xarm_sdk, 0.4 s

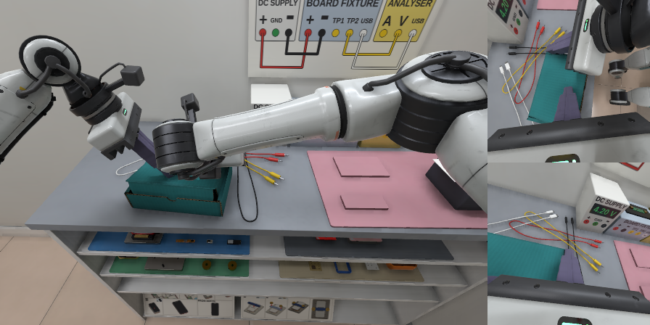R 571 3 921, 69 -25 -68, -18 -97 17, 0. L 512 134 948, 8 -42 -91, -99 -17 -1, 0. Base. Camera 152 -6 1278, 75 -5 -66, -7 -100 0
right.set_servo_cartesian([571.0, 2.6, 921.4, 166.0, -45.2, -0.4])
right.set_gripper_position(0)
left.set_servo_cartesian([512.4, 133.7, 948.3, -179.4, -25.1, -80.4])
left.set_gripper_position(0)
base.move(0.0, 0.0, 0.0)

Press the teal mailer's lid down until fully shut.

right.set_servo_cartesian([571.1, 2.3, 913.1, 166.0, -44.2, -0.2])
left.set_servo_cartesian([508.3, 132.9, 931.9, -180.1, -24.8, -80.3])
